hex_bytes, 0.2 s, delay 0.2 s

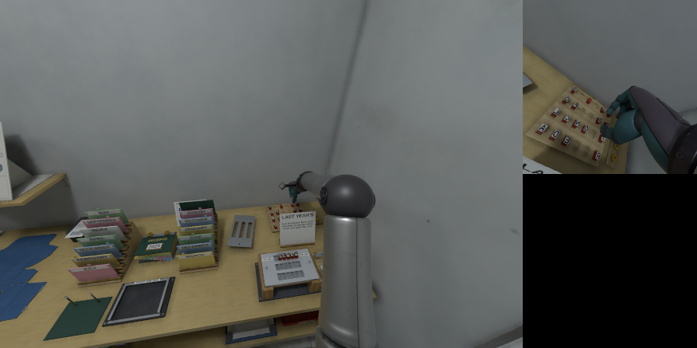R 165 606 708, 3 100 6, -16 -6 99, 14, tips 15 27 124, 15 67 126, 6 43 74, -10 41 66, -21 39 60. Base. Camera 784, 0 54 84, 100 0 0

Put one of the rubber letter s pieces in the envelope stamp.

7529799958067F4801DB7800800800800800800800800800800800800800800800800800800
